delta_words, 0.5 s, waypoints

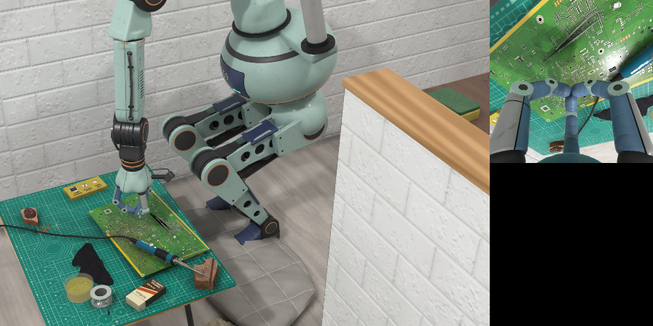R -267 1210 1583, 0 100 0, -47 -1 -88, 3, tips 0 -10 132, 8 4 132, -8 5 132. Base. Camera 1526, 1 55 83, 100 -1 0

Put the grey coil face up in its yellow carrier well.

R left 113 down 1 away 154 tipaway 0 close 3t500503498i495498496m505497496 B500500500
